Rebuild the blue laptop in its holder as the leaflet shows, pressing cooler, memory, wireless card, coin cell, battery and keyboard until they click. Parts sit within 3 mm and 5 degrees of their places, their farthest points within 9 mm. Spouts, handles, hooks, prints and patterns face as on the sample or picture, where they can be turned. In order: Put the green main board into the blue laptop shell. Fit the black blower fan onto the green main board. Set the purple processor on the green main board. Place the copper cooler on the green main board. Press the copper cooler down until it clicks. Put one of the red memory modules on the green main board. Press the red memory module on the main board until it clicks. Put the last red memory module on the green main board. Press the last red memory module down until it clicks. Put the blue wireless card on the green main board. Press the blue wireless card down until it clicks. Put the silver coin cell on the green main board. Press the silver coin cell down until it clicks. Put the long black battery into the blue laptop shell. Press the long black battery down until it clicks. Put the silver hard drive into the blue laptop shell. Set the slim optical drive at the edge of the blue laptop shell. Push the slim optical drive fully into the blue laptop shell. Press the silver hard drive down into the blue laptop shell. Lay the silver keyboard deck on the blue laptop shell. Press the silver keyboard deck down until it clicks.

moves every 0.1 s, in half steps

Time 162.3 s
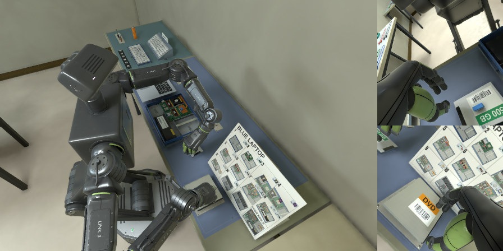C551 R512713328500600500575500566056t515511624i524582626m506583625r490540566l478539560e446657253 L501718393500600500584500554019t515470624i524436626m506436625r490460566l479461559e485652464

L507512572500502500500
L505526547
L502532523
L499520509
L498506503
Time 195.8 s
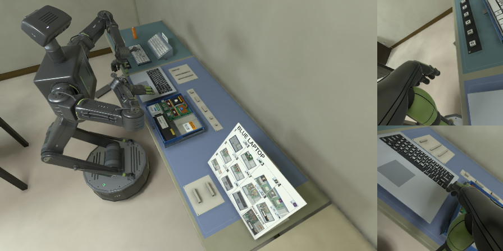C551 R421717486493599515579496562096t515466609i521626610m504627611r487628607l470623586e440664394 L382718553500600500575500434096t515512623i521396625m504394626r488400623l472402605e364646593

hold
Li500499500l500498499
Li500498499
Rt500500501
Rt500503503i500496504m500498501r500499501
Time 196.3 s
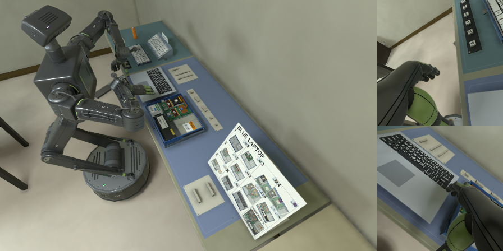C551 R421717486493599515579496562096t515467609i521626610m504627611r487628607l470623586e440664394 L382718553500600500575500434096t515513623i521395624m504394626r488393622l472396602e364646593

Rt501510508i500489509m500492506r500495505l500498503
Rt501516511i500486511m500488510r500492507l500495506
Rt500518510i500485509m500486510r500483512l501486513
Rt502512506i500488506m500488507r500487509
Rt502506503m500491504l502488509
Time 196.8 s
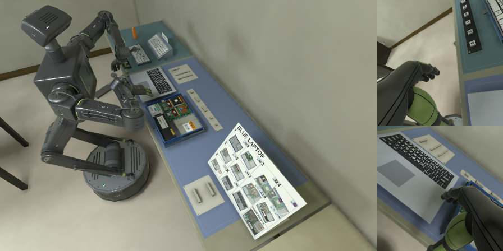C551 R421717486493599515579496562096t516487622i521607623m504610623r487612620l471610599e440664394 L382718553500600500575500434096t515513623i521394624m504394626r488393622l472396602e364646593

Rr500494503
hold
Rt498500500m500499501
hold
hold
R498484499498514503500 L506476502496506495500
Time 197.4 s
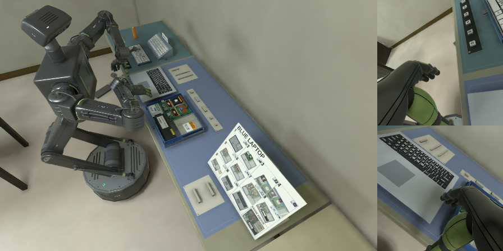C551 R421717486493599515579496562096t516488623i521606624m504607625r488607622l472605602e440664394 L382718553500600500575500434096t515513623i521394624m504394626r488393622l472396602e364646593

R502472501494530506500 L519458508493510488500
R507470507494536506500 L545462515491514484500
R513476513494536506500 L570478525488518482500
R519482515494536508500 L586488530485520483500
R522488517494536508500 L590494531486520481500
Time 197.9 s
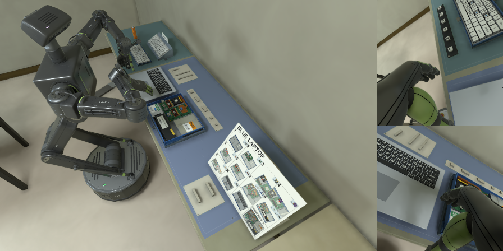C551 R423712488491599513593503537096t515488623i521606624m504606625r487607622l472605602e442661405 L394711557511599490565485426096t515513623i521394624m504393626r488393622l472396602e356645595

R522492517497536508500e502492544 L590500531486520481500e494498501
R521494519497534508500 L588502530485520483500e500498500
R521494519497534508500 L581508527485518483500e503502499
R521496519496536509500 L567518523486516486500
R522498517499536509500 L543528514489514488500
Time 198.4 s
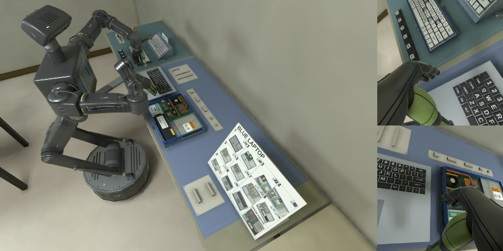C551 R430710494487598513599513501096t515488623i521606624m504606625r487607622l472605602e442660416 L420713565523593472546464419096t515513623i521394624m504393626r488393622l472396602e356646595

R524498518499534509500e497494534 L520534506491510492500
R522498517499534509500e497478534 L504522501496506495500
R521496519502534508500e497468534
R521496519502536508500e496474531
R523498515502536508500e496490531 L497498498
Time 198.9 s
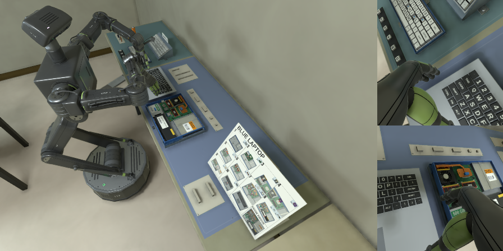C551 R437710500483597518592522468096t515488623i521606624m504606625r487607622l472605602e441656425 L422718566524591467540459418096t515513623i521394624m504393626r488393622l472396602e355648595

R525498517502534508500e496498528
R522502517503536509500
R522500517504536508500
R521502516504534508500
R521504516504534508500e493496524
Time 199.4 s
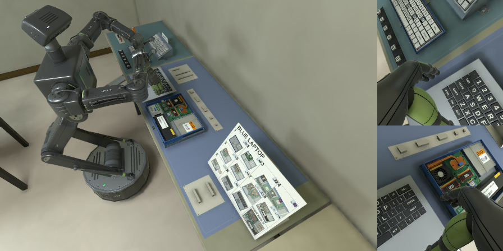C551 R443711506482595526575530441096t515488623i521606624m504606625r487607622l472605602e439657431 L422718566524591467540459418096t515513623i521394624m504393626r488393622l472396602e355648595

R519508518506536506500e493486524
R519510515506536506500
R517516511506534506500
R508522506506534506500
R502524501507534504500
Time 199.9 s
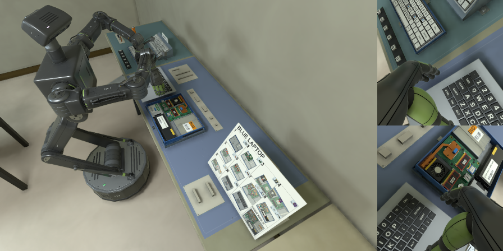C551 R448715511486592536549538421096t515488623i521606624m504606625r487607622l472605602e438659437 L422718566524591467540459418096t515513623i521394624m504393626r488393622l472396602e355648595

R499516497505522503500
hold
hold
R498498496
hold
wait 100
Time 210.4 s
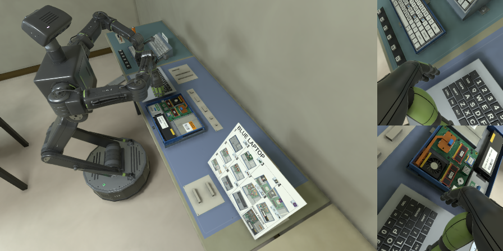C551 R448717510488591539541540418096t515488623i521606624m504606625r487607622l472605602e438661436 L422718566524591467540459418096t515513623i521394624m504393626r488393622l472396602e355648595

R501508498 L502508497500498500500
R504520501 L505518496
R504526501 L502524497
R500524500 L501522496
R495518504 L501514491
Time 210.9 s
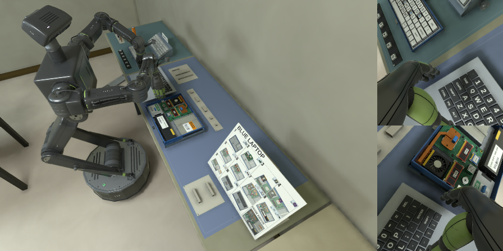C551 R449723511488591539541540418096t515488623i521606624m504606625r487607622l472605602e437664437 L423723566525591467541459418096t515513623i521394624m504393626r488393622l472396602e357649595

R492510509 L503508488
R492502512 L504502486
R493498510 L506498484
R493498510 L506496484
R493498507 L503498488i500502501
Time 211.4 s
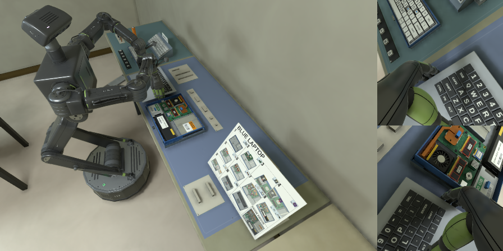C551 R448724514488591539541540418096t515488623i521606624m504606625r487607622l472605602e436665440 L425724563525591467541459418096t515513623i521393624m504393626r488393622l472396602e361649594

R494498506 L503498492r500501500
L502496494i499504502
Ri499496501r500498500 Lm500501500
Ri499495502m500498500r500497501 Li499505502m500502500r500503500
Rm500497500r500496501 Li500506502
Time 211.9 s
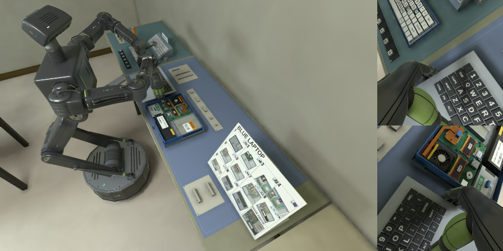C551 R448724514489592539541540418096t515488623i521609623m504608625r487609621l472605602e435665441 L425724562524591467541460418096t515513623i521392623m504393625r488392621l472396602e361649594

Ri500494502 Lm501502500
Ri500493502m501497501r500496501 Li500506502
Ri500493502m501497501r500496501 Lr500503501
Ri500492502r500496501 Li499507503
Ri500491503m500497501 Lr499503501
Ri500490503r500496501 Li499508503
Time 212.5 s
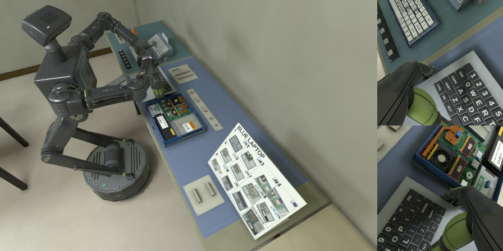C551 R448724514489592538541539418096t515488623i521607623m504606625r487607621l472605602e435665441 L425724562524591468541460418096t515513623i521392623m504394625r487393621l472396602e361649594

Ri499488503 Li500508503r500503501
Ri499487503 Li500508503m500501500
Ri499486504m500498500r500496502 Li500509503
Ri499486504 Lr500503502
Rr500498501
Li499510503m499501500
Rm500500499 Lr500504501
Li499511503
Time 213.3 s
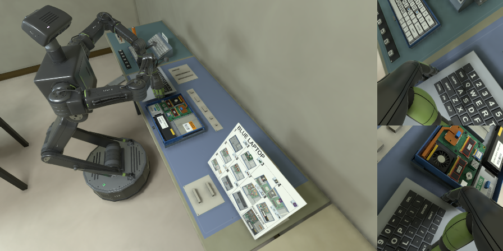C551 R448724514489592538540539417096t515488623i521605625m504605625r487606622l472605602e435665441 L425724563524592468541460418096t515513623i521393624m504394625r487393622l472396602e361649594

Ri500487503m500501500 Li500511503
Rr501499500
hold
Li500512503r500503500
Rr500499500 Li500512504m501501501
Ri499487503 Lr500503500
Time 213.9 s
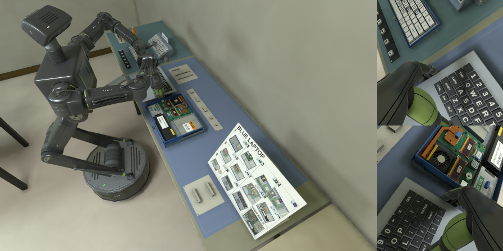C551 R448724514489592538540539417096t515488623i521605624m504606625r488606622l472605602e435665441 L425724563524592468541460418096t515513623i521393624m504394625r487393621l472396602e361649594

Lm501500500
Rr499500500
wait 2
Lm499500500r500502501
hold
Lr500501501
Ri499486503 Li499512503
Rm500501500
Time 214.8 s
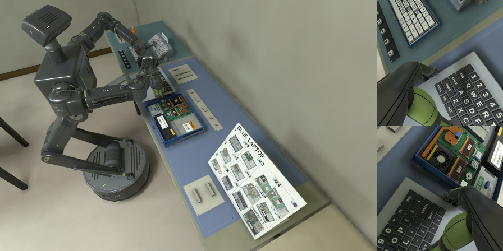C551 R448724514489592538540539417096t515488623i521606624m504606625r487607621l472605602e435665441 L425724563524592468542460418096t515513623i521395624m504394625r487394622l472396602e361649594

Rr500499501
hold
Rm500499500 Lr500499499
Li500509502
Rr501498500
Rr501497500 Li500508502r500499500
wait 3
Rr500498501 Li499507502
hold
Li499507502
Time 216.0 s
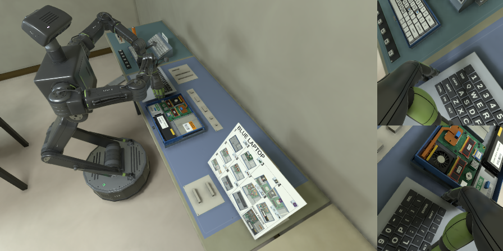C551 R448724514489592538540539417096t515487623i521606624m504607625r488607622l472605602e435665441 L425724563524592468542460418096t515513623i521395624m504394625r487393622l472396602e361649594

hold
hold
Li500507502
hold
Ri500486504
hold
hold
Rr500497501
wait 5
Rr499497500
hold
hold
Rr500498501
hold
Li500506501
Ri499485503
Li500505501
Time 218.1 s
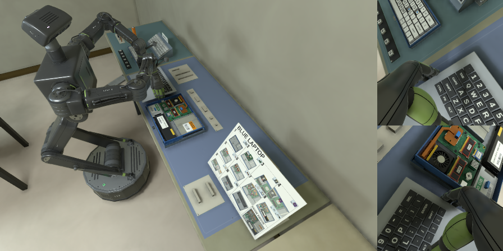C551 R448724514489592538540539417096t515487623i521605624m504606625r487607622l472605602e435665441 L425724563524592468542460418096t515513623i521394624m504394625r487393622l472396602e361649594

Ri499486503
Li500505501
Rr501498501
Li500504501
Lm501500500
Rr500499500 Lr500501500
Li499504501
hold
hold
Li500504501
Rr500499500 Li500503501r501502501
hold
Lm500501501
Lr500503501
hold
Ri500487503 Lm499502500
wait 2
Rr499500500 Lm500502500r500504501
Rr499500500
Rr500500501
Rr501500500
hold
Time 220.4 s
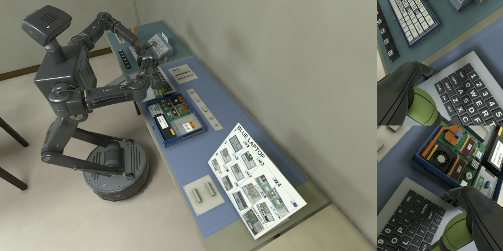C551 R448724514489592538540539417096t515487623i521605624m504606625r488607622l472605602e435665441 L425724563524591468541460418096t515513623i521392623m504394625r487393622l472396602e361649594

hold
Li500503501
hold
hold
hold
Ri499487503 Lm501502500
hold
hold
hold
Lr500504500
Ri498487503
hold
hold
Lm500501501r500504501
Ri500486503 Lr500504502
hold
Lm499501500
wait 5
Li501503501
hold
Lm501501500r501504501
hold
hold
Ri500487503 Li500503501
hold
Li499503501
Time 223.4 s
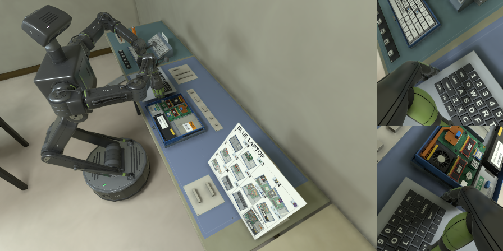C551 R448724514489592538540539417096t515487623i521605624m504606625r488607621l472605602e435665441 L425724563524591468541460418096t515513623i522392623m504393625r488393621l472396602e361649594

hold
Lm499502500r500504502
hold
Lr499504501
hold
hold
Lm500501500r500504501
hold
Li500504501
hold
Li500504501r501504501
Lm501501501
Ri499487503
hold
hold
hold
hold
Li500503501m500501500
hold
hold
Ri499487503
Lm500501499r500504501
hold
hold
Lm499501500
hold
hold
Lm500501501
Li500503500
Lr500503501
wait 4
Li500502500
hold
hold
Lm501501500r500504501
hold
hold
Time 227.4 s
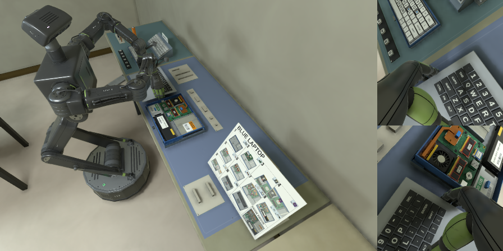C551 R448724514489592538540539417096t515487623i521605624m504606625r488607621l472605602e435665441 L425724563524591468541460418096t515513623i521392623m504394625r487393622l472396602e361649594

hold
hold
hold
Lm500501500
hold
hold
Lm499501500
hold
hold
hold
Li501502500
Lr501504501
hold
Lm500502501
Li500502500
hold
Lm501501500
Lr500504501
hold
hold
hold
Li499502500
Lm499501500r499504501
hold
hold
hold
hold
hold
Lr501504501
Li501502500
Lm501502500
hold
hold
Lm500501500
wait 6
Lm500501501
Ri500487503
Li499502500
hold
Lr500503501
hold
hold
Li500502500
Lr500504501
Ri499487503 Lm499501499
hold
hold
Li501502500m500501500
hold
Ri499487503
hold
hold
Lm501501501
Li500502500
hold
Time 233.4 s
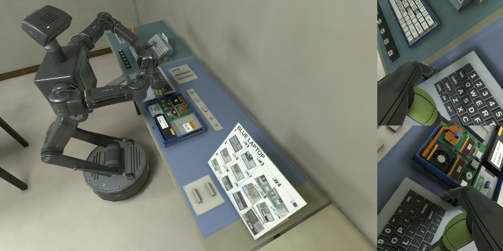C551 R448724514489592538540539417096t515487623i521605624m504606625r488607621l472605602e435665441 L425724563524591468541460418096t515513623i521392623m504394625r487393622l472396602e361649594

hold
hold
hold
Lm500502500
hold
hold
Ri499487503
hold
Lm499501500
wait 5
Lm500501500
hold
hold
hold
Lm501501500r501504501
hold
hold
Lm500501501
hold
Lr500504501
Li499503500m500502500
hold
hold
Lr500504501
hold
hold
hold
hold
Li500503500m499501500
hold
hold
Lm500501500
Li501503500
hold
hold
hold
Lm501501500
hold
Lr500504502
hold
hold
Ri500487503
Li499503500
Lr499505501
Lm499501500
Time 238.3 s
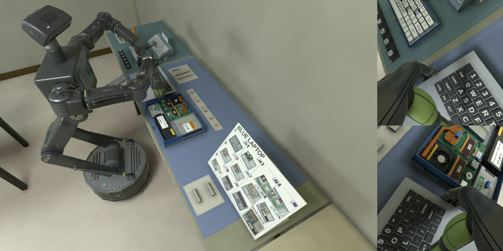C551 R448724514489592538540539417096t515487623i522605624m504606625r488607621l472605602e435665441 L425724563524591468541460418096t515513623i521392623m504394625r487393622l472396602e361649594

Lm499501501r500505500
hold
hold
hold
Li501503501
Ri499487503 Lr501504501
Lm501501499
hold
hold
Ri499487503 Lr500503502
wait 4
Lm500500501
hold
Lm499501501r500504501
Li499503500
hold
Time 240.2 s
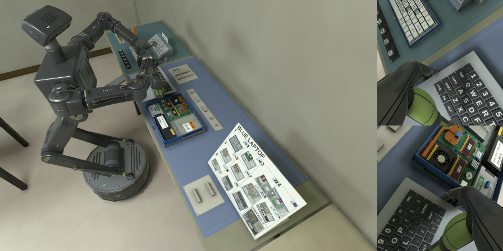C551 R448724514489592538540539417096t515487623i521605624m504606625r488607621l472605602e435665441 L425724563524591468541460418096t515513623i521392623m504394626r487393622l472396602e361649594

Lm500501500
Lr500504500
hold
hold
hold
Lm500501499r500504501
hold
Li501503501m501501500
hold
hold
Lr500504502
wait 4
Lm500501500r501504501
hold
hold
Lm499500500
Ri499487503 Li499503500r500504501
hold
hold
hold
Lr500504501
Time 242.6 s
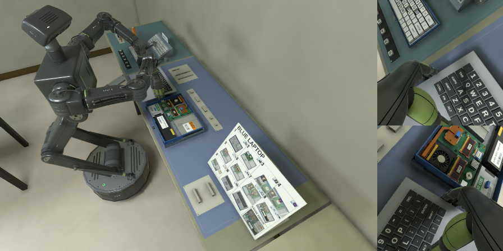C551 R448724514489592538540539417096t515487623i521605624m504606625r488607621l472605602e435665441 L425724563524591468541460418096t515513623i521392623m504394626r487393622l472396602e361649594

Lm500501500
hold
hold
Li500503501
Lm501501501
hold
Lr500503500
Lm500501500
Li501503501
hold
hold
hold
Lr500504501
Li500503501
hold
Lr500503502
hold
Li499503501
Lr500504501
hold
hold
Lm500501500
Lm499501499
Ri500487503
Li500504501
Lm500501500
Lr501504501
Li501504501
Lm501501501
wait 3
Lr500503500
hold
hold
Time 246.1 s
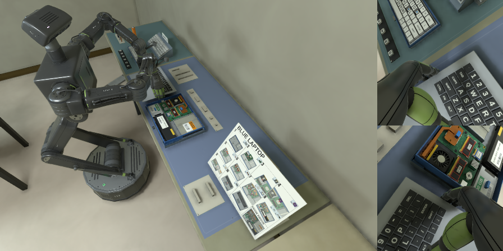C551 R448724514489592538540539417096t515487623i521605624m504606625r488607621l472605602e435665441 L425724563524591468541460418096t515513623i522392623m504394625r488393621l472396602e361649594

hold
Ri499487503 Li499503500m499500500
hold
Lr499503501
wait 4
Lm501501500r501503502
hold
hold
hold
Li501503500
hold
Lr500504500
hold
hold
hold
Lm499501500
Ri499487503 Lr500503501
hold
Li499503500
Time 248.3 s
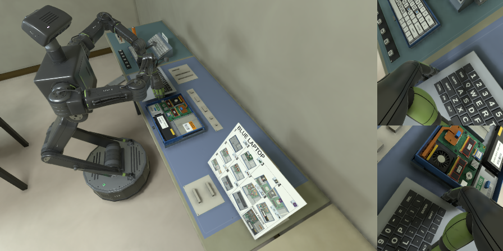C551 R448724514489592538540539417096t515487623i521605624m504606625r488607621l472605602e435665441 L425724563524591468541460418096t515513623i521392623m504394625r487393621l472396602e361649594

hold
hold
hold
Lm500500501
hold
Lm501500500
Li501503501
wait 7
Li500503500r500503502
hold
hold
Li499503500m499501500
hold
Lr500503500
hold
hold
hold
hold
Li501502500m501501500r500503501
Li501502500
Li501503500
hold
Ri500487503
Lr501504500
hold
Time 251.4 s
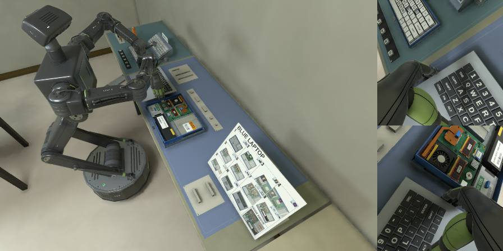C551 R448724514489592538540539417096t515487623i521605624m504606625r488607621l472605602e435665441 L425724563524591468541460418096t515513623i522392623m504394625r488393621l472396602e361649594

hold
Li499503500r500503501
Lm499501500
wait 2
Lm500500501
Lr500503502
hold
R492496504i499487503 L501496491i500503501m500501500
R492490504 L501490491r500504501
R492482504 L503482492
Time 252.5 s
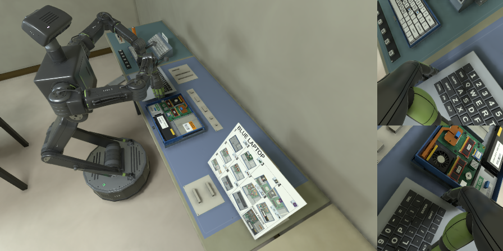C551 R448723514489592538540539417096t515487623i521605624m504606625r488607621l472605602e435665441 L425723563524592468541460418096t515513623i521392623m504393626r487393622l472396602e361649594

R492474504e500482500 L503474492
R493466503 L502466489i501503501
R496456499 L503456488
R498452492 L507452478
R509458465 L518458452m501501499r500504500e536476485
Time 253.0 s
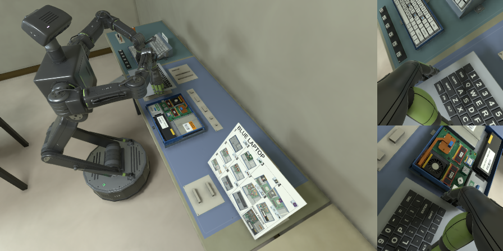C551 R449714512489592538540539417096t515487623i521605624m504606625r488607621l472605602e437659439 L426714560525591468542460418096t515513623i522392623m504393626r487393622l472396602e361646594

R520470441 L530470426e562470476
R525484426i499486503 L536484413e573476469
R526494421503498502500 L538492410e576484464
R525498423 L535496411i500503501e574486460
R525498423 L534498412r500503501
